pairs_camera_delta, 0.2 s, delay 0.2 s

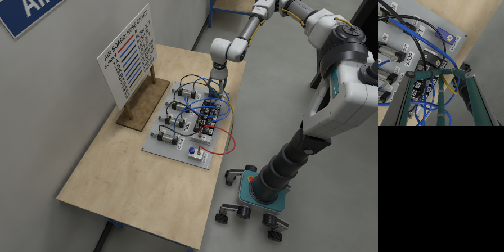R 153 -158 1146, 6 58 82, 94 24 -24, 3, tips 0 -6 199, 6 4 200, -9 6 200. Base. Camera 1841, -1 -56 -83

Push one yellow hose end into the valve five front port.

position x=+0 y=+9 z=+18 rotation rx=+0.0 ry=+0.1 rz=+0.0 grip=-3 thumb thumb_x=+0 thumb_y=+6 thumb_z=-2 index index_x=-10 index_y=-6 index_z=-4 middle middle_x=+11 middle_y=-7 middle_z=-5 | base forward=+0 left=+0 turn_left=+0.0
